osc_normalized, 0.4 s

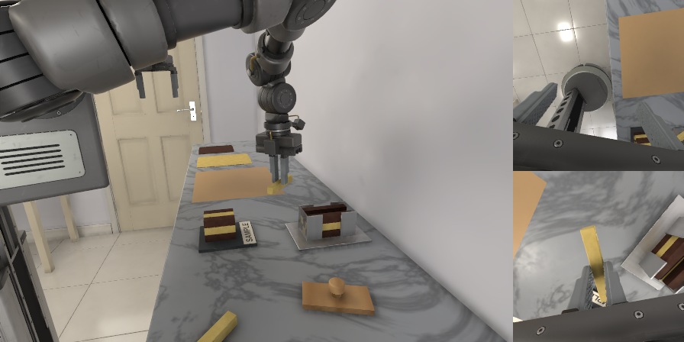R 527 -78 105, 3 -1 -100, 46 -89 2, 16. L 323 343 324, 0 0 -100, 76 -65 0, 110. Base. Camera 138 -667 352, 45 84 -30, 87 -49 -3

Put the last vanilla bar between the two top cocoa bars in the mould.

[0.077, -0.317, 0.017, 0.011, -0.024, -0.464, 0.80, 0.000, 0.000, 0.000, 0.000, 0.000, 0.000, -1.00, 0.000, 0.000, 0.000]
